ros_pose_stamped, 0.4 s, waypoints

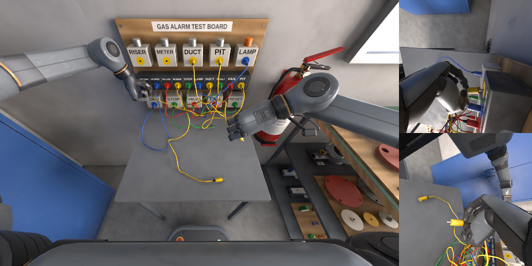R 414 -113 948, 44 35 -82, -51 85 9, 0, tips 17 37 107, 24 52 109, 6 44 69, -13 41 62. L 666 225 924, 50 -65 -57, 48 -34 81, 0, tips 15 -39 107, 24 -51 110, 6 -45 64, -14 -43 57. Base. Head 0 50. Camera 127 0 1281, 65 0 -76, 0 -100 0
right_pose: {position: {x: 0.4139, y: -0.1129, z: 0.9477}, orientation: {x: -0.241, y: 0.924, z: 0.120, w: 0.272}}
right_gripper: {position: 0.0000}
right_thumb: {thumb_x: 0.0165, thumb_y: 0.0375, thumb_z: 0.1074}
right_index: {index_x: 0.0244, index_y: 0.0524, index_z: 0.1091}
right_middle: {middle_x: 0.0056, middle_y: 0.0439, middle_z: 0.0687}
right_ring: {ring_x: -0.0133, ring_y: 0.0407, ring_z: 0.0616}
left_pose: {position: {x: 0.6664, y: 0.2251, z: 0.9239}, orientation: {x: 0.811, y: 0.359, z: 0.110, w: 0.449}}
left_gripper: {position: 0.0000}
left_thumb: {thumb_x: 0.0147, thumb_y: -0.0386, thumb_z: 0.1074}
left_index: {index_x: 0.0243, index_y: -0.0510, index_z: 0.1098}
left_middle: {middle_x: 0.0056, middle_y: -0.0453, middle_z: 0.0638}
left_ring: {ring_x: -0.0136, ring_y: -0.0431, ring_z: 0.0567}
base: {forward: 0.0000, left: 0.0000, turn_left: 0.000}
head: {pan: -0.001, tilt: 0.869}

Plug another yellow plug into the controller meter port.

right_pose: {position: {x: 0.4141, y: -0.1128, z: 0.9477}, orientation: {x: -0.241, y: 0.924, z: 0.120, w: 0.272}}
right_gripper: {position: 0.0003}
right_thumb: {thumb_x: 0.0175, thumb_y: 0.0407, thumb_z: 0.1063}
right_index: {index_x: 0.0244, index_y: 0.0491, index_z: 0.1069}
right_middle: {middle_x: 0.0056, middle_y: 0.0439, middle_z: 0.0686}
right_ring: {ring_x: -0.0133, ring_y: 0.0408, ring_z: 0.0619}
left_pose: {position: {x: 0.6697, y: 0.2300, z: 0.9279}, orientation: {x: 0.809, y: 0.358, z: 0.117, w: 0.452}}
left_gripper: {position: 0.0006}
left_thumb: {thumb_x: 0.0196, thumb_y: -0.0518, thumb_z: 0.1003}
left_index: {index_x: 0.0233, index_y: -0.0361, index_z: 0.0987}
left_middle: {middle_x: 0.0056, middle_y: -0.0453, middle_z: 0.0637}
left_ring: {ring_x: -0.0135, ring_y: -0.0431, ring_z: 0.0566}
